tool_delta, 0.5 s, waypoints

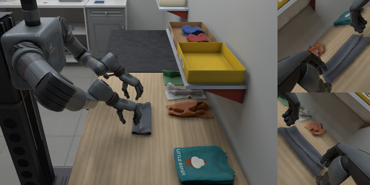R -41 705 934, 9 100 0, 98 -9 17, 33, tips 16 22 124, 26 71 125, 6 71 125, -15 72 121. L -30 706 1141, 8 100 0, -97 8 24, 33, tips 17 -22 124, 26 -72 124, 6 -71 124, -15 -72 121. Base. Camera 782, 0 51 86, 100 0 0

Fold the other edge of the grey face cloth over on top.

R505530508510501501500t500499500i500501500m500501500r500500500 L498472508491501502499t500501500i500499500m500499500r500499500 B500500500
